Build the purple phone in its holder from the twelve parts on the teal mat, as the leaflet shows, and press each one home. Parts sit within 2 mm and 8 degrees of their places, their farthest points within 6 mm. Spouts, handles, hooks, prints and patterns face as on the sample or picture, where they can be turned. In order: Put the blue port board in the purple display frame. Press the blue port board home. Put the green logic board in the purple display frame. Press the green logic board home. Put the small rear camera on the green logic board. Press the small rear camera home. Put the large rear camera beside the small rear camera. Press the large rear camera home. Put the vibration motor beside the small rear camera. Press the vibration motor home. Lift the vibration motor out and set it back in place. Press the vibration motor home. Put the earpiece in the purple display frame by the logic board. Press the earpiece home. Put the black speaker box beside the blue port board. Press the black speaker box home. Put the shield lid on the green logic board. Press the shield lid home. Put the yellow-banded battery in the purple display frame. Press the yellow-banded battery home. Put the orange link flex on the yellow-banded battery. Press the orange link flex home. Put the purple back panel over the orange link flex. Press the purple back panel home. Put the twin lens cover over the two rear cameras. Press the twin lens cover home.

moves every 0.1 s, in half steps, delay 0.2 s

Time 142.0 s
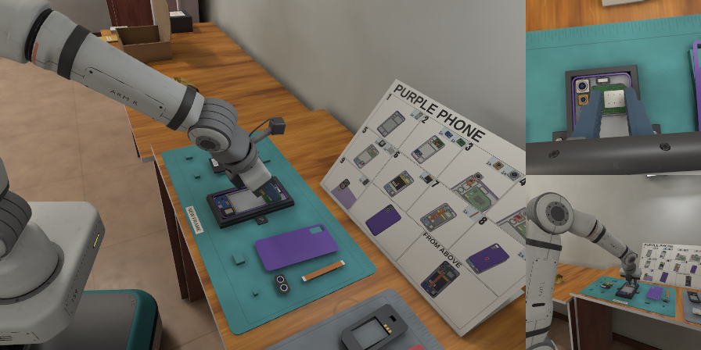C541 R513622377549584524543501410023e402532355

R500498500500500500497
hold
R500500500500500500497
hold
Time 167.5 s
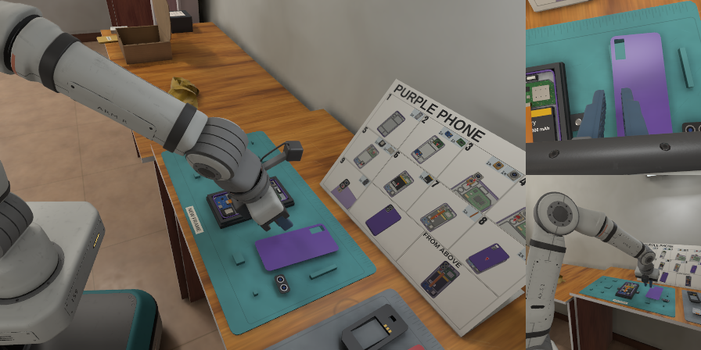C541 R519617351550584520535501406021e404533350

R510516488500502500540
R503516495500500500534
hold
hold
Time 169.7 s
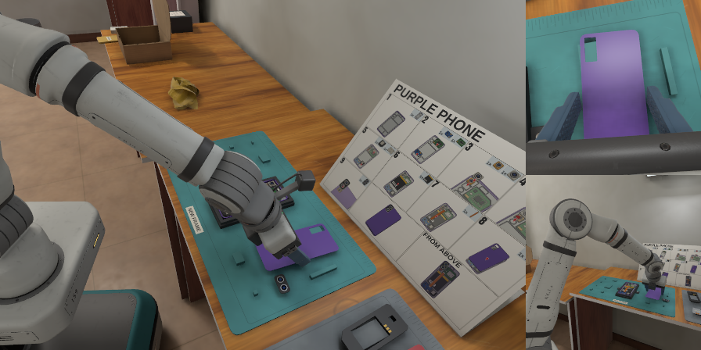C541 R524625345551584520535501407071e412536347

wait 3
R500488500
R500474500
R498464502
R493464509
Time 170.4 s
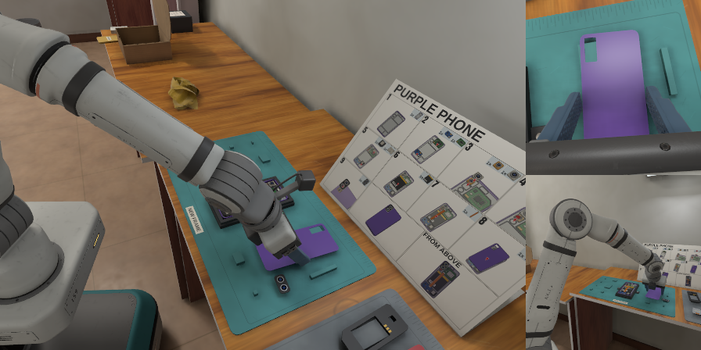C541 R524625345551584520536501407069e412535347

R480476527500498500500
R464488546500496500500
R450496562500494500500
R442498573500494500500
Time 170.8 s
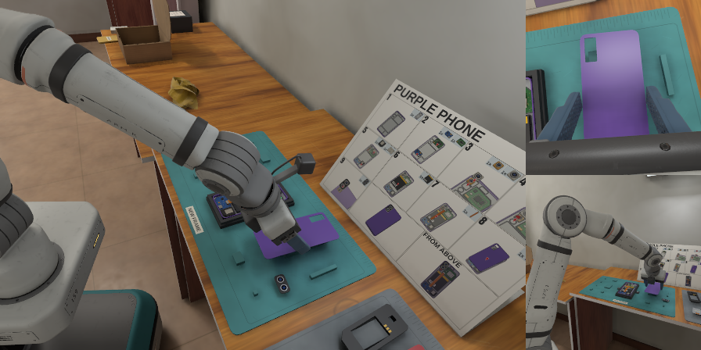C541 R522618348551584520536501407069e408534348

R439500578500494500500
R440500575500494500500
R447502566500494500500
R457506553500494500500
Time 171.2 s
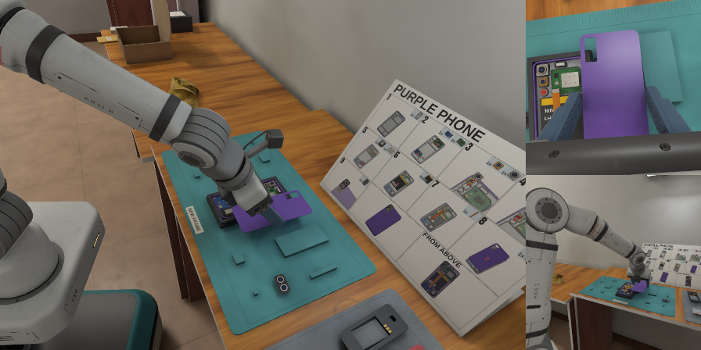C541 R510618363550584522540501408069e397531352

R474510532
R490510514
R499506504
R500502500
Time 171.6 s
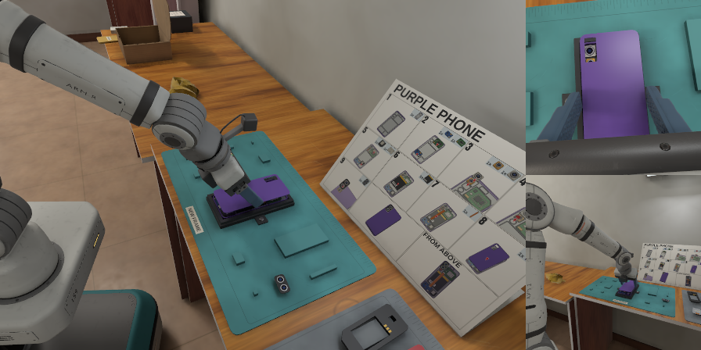C541 R501619374550584524543500410069e389529354

hold
hold
R500506500
R500512500
R500512500
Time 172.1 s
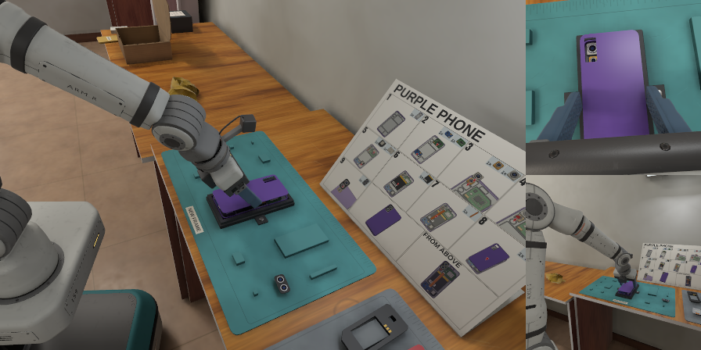C541 R501620374549584524543500410069e390529354

R500510500
R500508500
hold
hold
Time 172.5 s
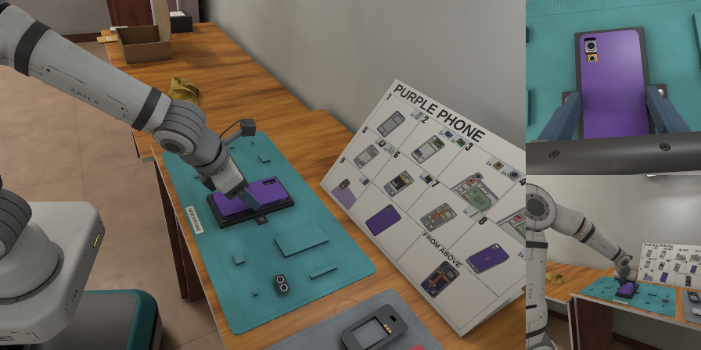C541 R501622374549584524543501410069e391530354

hold
R500500500500500500504
hold
hold
hold
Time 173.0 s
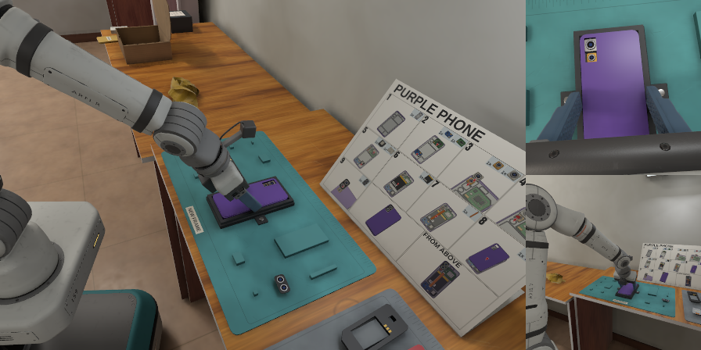C541 R501623374549584524543501410073e391530354

R498496498
R498490498
R500490500
R502492502
R507496503500500500497
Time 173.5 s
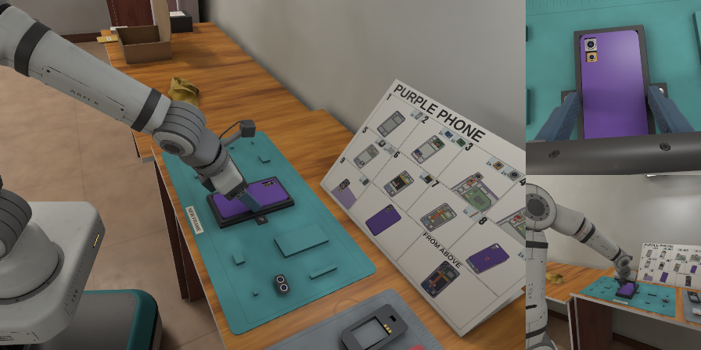C541 R500622374549584524543501410073e390530354

R513498506
R515500508
R509500505500500500497
hold
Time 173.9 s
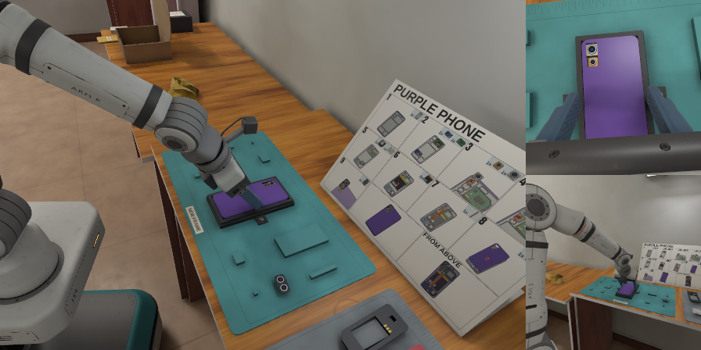C541 R502621375549584524543501410070e391530354

R500500500500500500497
hold
R500500500500500500497
hold
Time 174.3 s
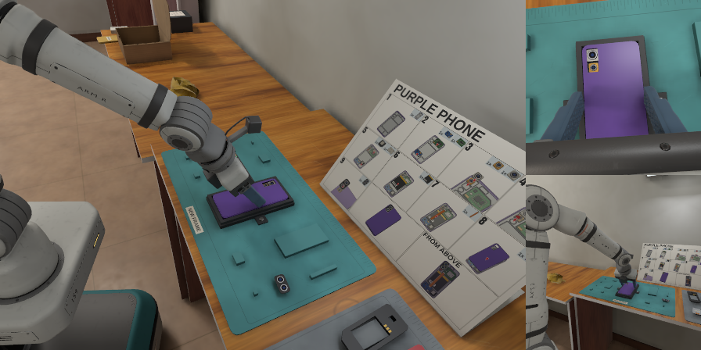C541 R503621375549584524543501410064e392530354

R500500500500500500497
hold
R500498500500500500497
R500502500
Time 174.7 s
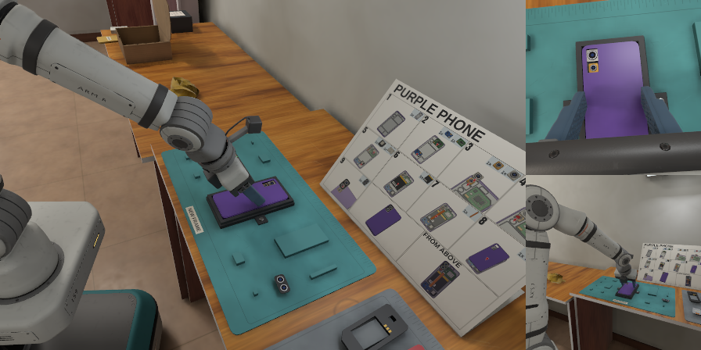C541 R503621375549584524543501410058e392530354

R500506500
R500512500
R500516500
R500520500
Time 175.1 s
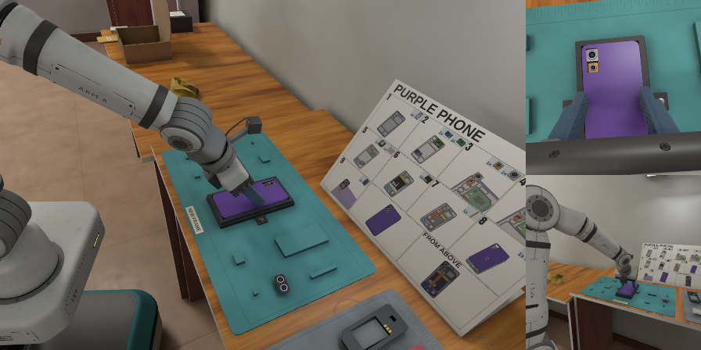C541 R503622375549584524543501410055e393530354

R500530500
R500536500
R500538500
R502540500
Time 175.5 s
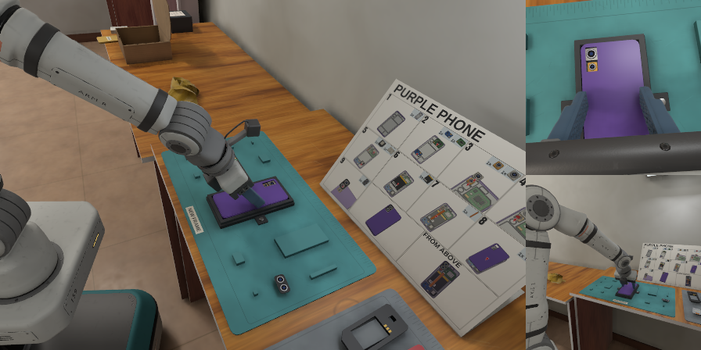C541 R503623375551583524543500410055e394530354

hold
R502532500
R500520500
R500508500
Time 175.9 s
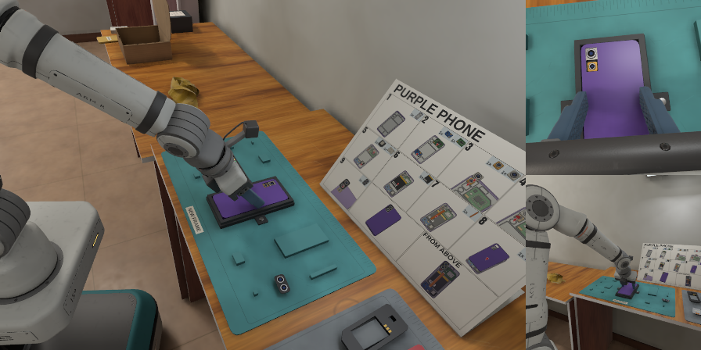C541 R503623375551582525543501410055e394530354

R500496500
R500488500
R500482500
R500488500
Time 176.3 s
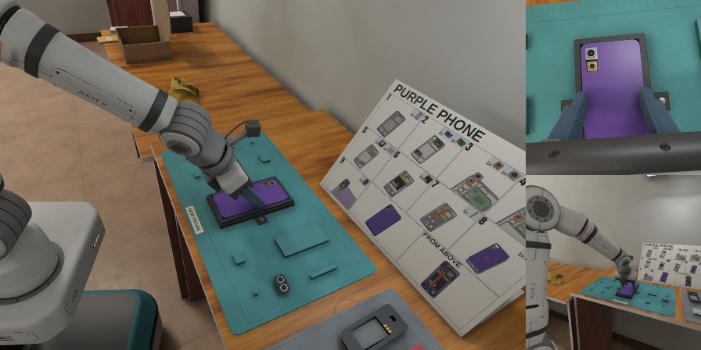C541 R503623375549583524543501410055e393530354

R500494500
hold
hold
hold
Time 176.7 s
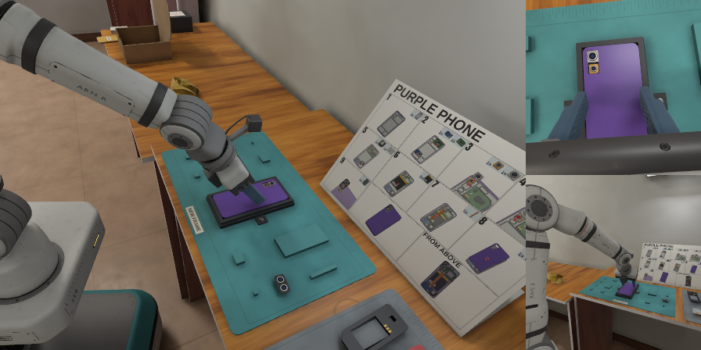C541 R503620375549584524543501410055e392530354

R501492494
R504484485
R511484464500502500500
R518488441500504500497
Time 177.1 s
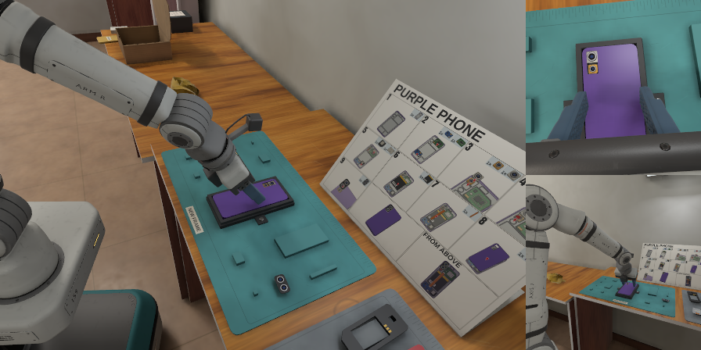C541 R503619374549584524543501410055e392530354

R523494422500504500500
R526496413500506500500
R527500409500506500497
R527502409500506500500
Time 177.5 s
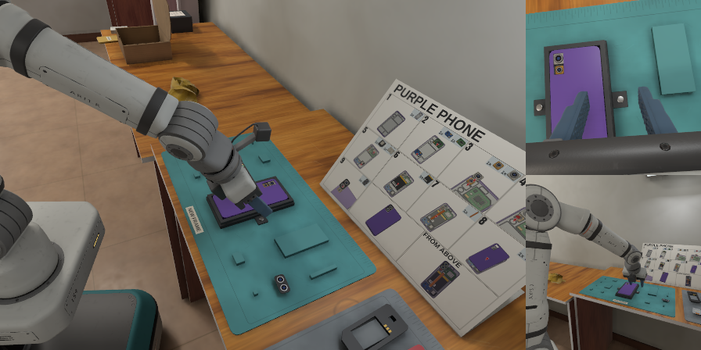C541 R507617361550584523541501409052e393530352

R527502409498506500497
R527500409498506500500
R525500411500506500497
R523502420500506500500
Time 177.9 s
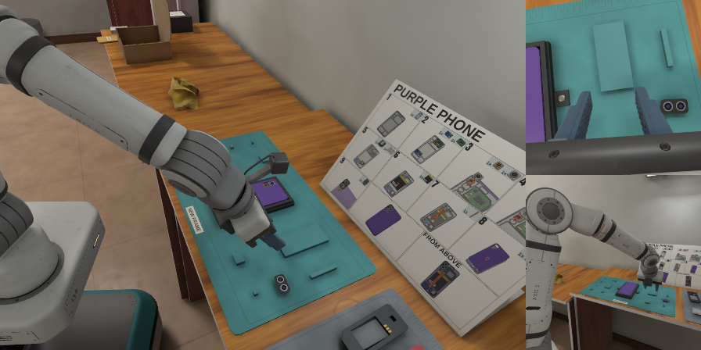C541 R513617342550584521537501407046e400532348

R518510441
R511518464498504500500
R506520483
R499518496
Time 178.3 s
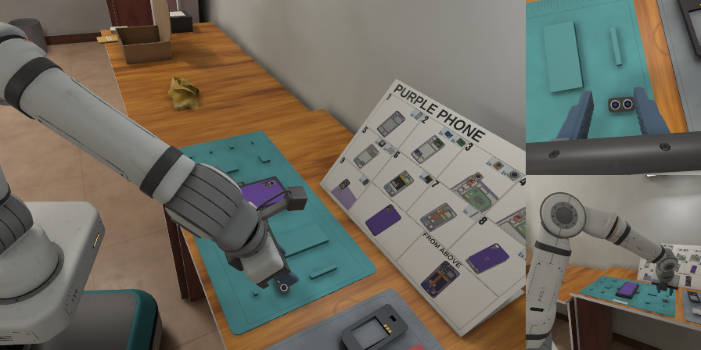C541 R518618327551584519534501406043e406534343

R498510500
hold
R500500500
hold
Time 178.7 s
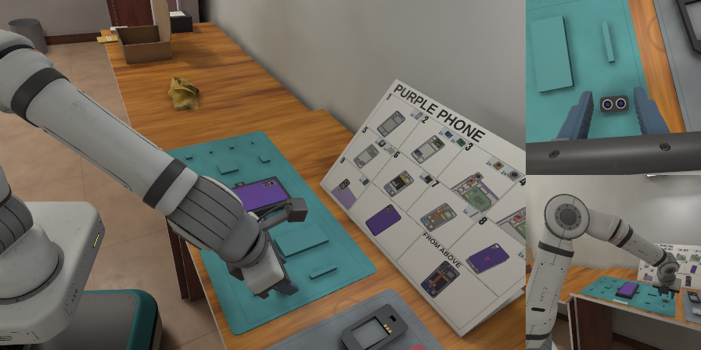C541 R518621326551584518533500406043e408534342

R500502500
R500508500
R502514502
R502518502
R500516502500498500500
R500512500
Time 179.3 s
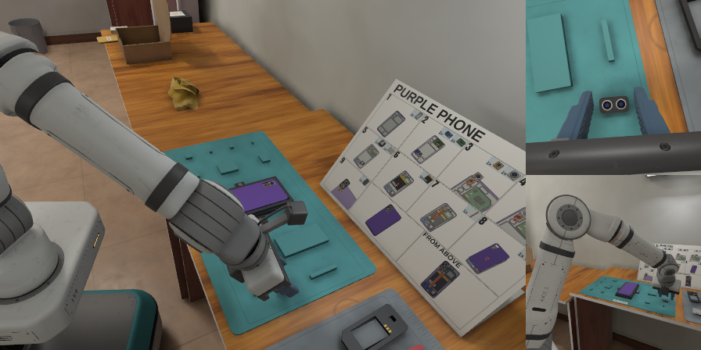C541 R518623326551584518533500406043e409535342

hold
hold
R500500500500500500497
hold
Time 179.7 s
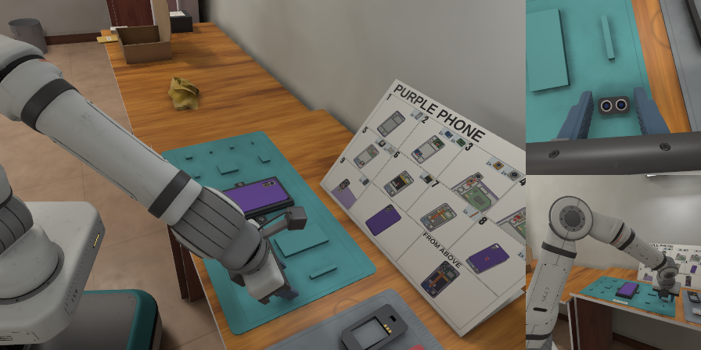C541 R518625326551584519534501406043e410535341

hold
R500498500500500500497
hold
R500500500500500500497
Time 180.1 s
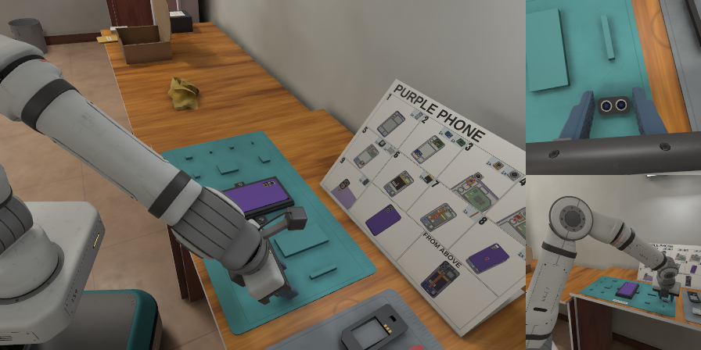C541 R518625326551584519534501406037e410535341

hold
R498500500500500500497
hold
R500500500
hold
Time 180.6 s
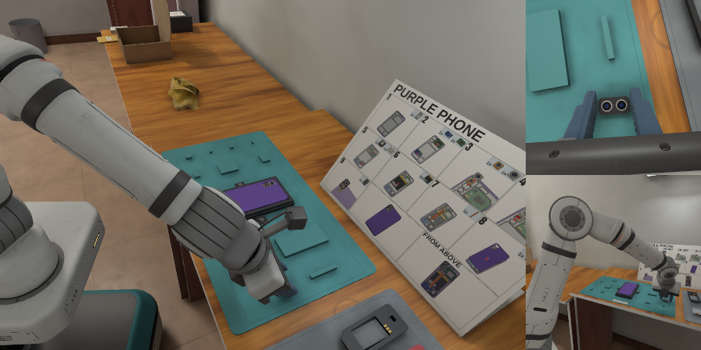C541 R518625326551584519534501406034e410535341

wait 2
R500488500
R500474500
R500462502
R501460504500504500500
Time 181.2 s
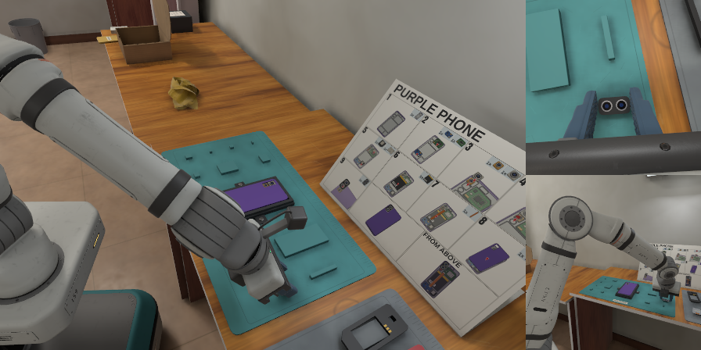C541 R518625326551584519534501406034e410535341

R500470514500512498500
R498486529500520500500
R496496541500528500500
R497498547500534500500
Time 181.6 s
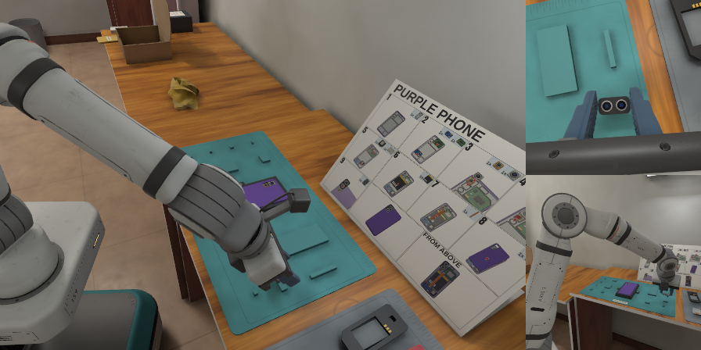C541 R518617327552584517530500405034e406534343

R495498551502538500500
R498498553502538500500
R495500551500538500500
R495500551500538500500
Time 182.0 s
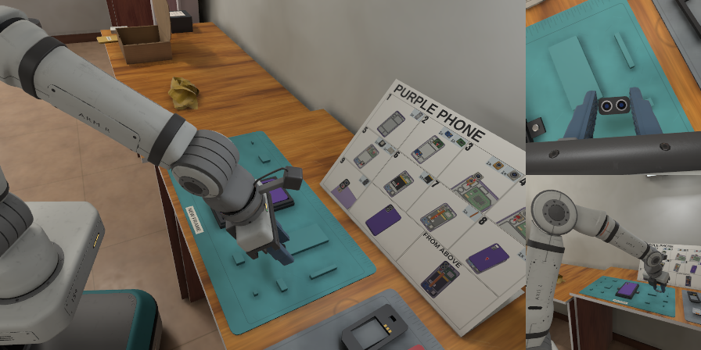C541 R517617337554584504506501400034e402532349

R495500551502538500500
R495500551502538500500
R495500551500538500500
R495500551500538500500
